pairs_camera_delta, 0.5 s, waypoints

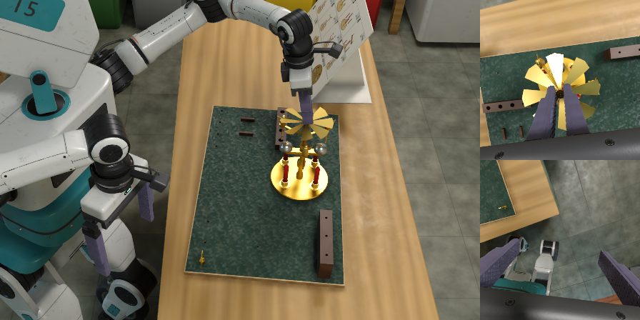R -208 147 1156, -2 69 72, -47 63 -62, 128. L 165 -106 1540, 18 70 69, -7 71 -70, 13. Base. Camera 2137, 2 -69 -72

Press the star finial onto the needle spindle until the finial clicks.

R: position x=+0 y=+0 z=+0 | L: position x=-1 y=-9 z=-9 rotation rx=-0.5 ry=-0.5 rz=+0.1 grip=+12 | base forward=+0 left=+0 turn_left=+0.0
